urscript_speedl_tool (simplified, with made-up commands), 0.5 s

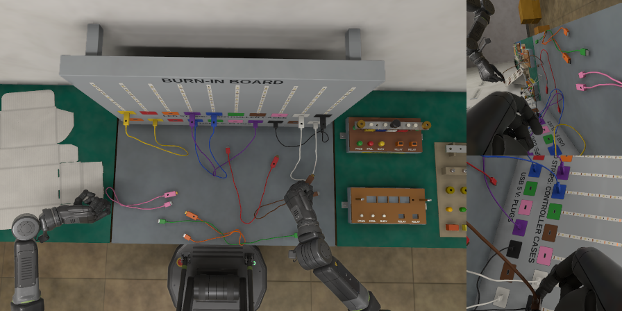R 229 1044 41, 50 58 64, -78 -2 63, 4, tips 14 33 124, 19 60 126, 7 45 62, -10 43 56, -22 42 51. L -416 1112 13, 35 59 73, -90 0 44, 16, tips 17 -25 106, 17 -69 108, 6 -43 74, -10 -40 66, -21 -39 60. Base. Camera 1275, 1 99 13, 100 -1 0

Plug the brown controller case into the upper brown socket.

right: speedl(in_tool([-0.022, 0.219, 0.014, -0.61, 0.04, -0.39]), a=5)
right: rq_move(255)
right: set_thumb([0.003, 0.012, -0.007])
right: set_index([0.004, -0.012, -0.010])
right: set_middle([0.000, 0.000, 0.000])
right: set_ring([0.000, 0.000, 0.000])
right: set_little([0.000, 0.000, 0.000])
left: speedl(in_tool([0.000, 0.001, 0.001, 0.00, 0.00, 0.00]), a=5)
left: rq_move(212)
left: set_thumb([0.000, 0.000, 0.000])
left: set_index([0.000, 0.000, 0.000])
left: set_middle([0.000, 0.000, 0.000])
left: set_ring([0.000, 0.000, 0.000])
left: set_little([0.000, 0.000, 0.000])
set_base([0.000, 0.000, 0.000])
